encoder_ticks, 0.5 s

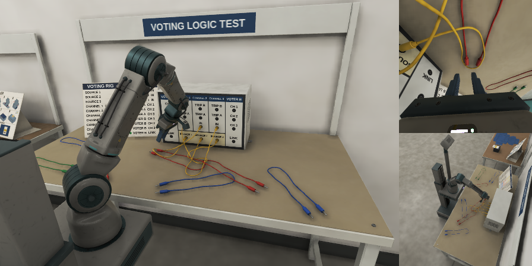R joints 40 32 38 103 15 49 -96, 567 11 73, 9 50 -86, -98 18 0, 27. Torso joints 454. Base. Camera -413 -493 544, 88 28 -39, 29 -96 -4
2509,2414,2483,3225,2218,2610,951,27,454,0,0,2048

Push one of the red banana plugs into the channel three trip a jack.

2503,2430,2481,3248,2216,2573,944,0,453,0,0,2048
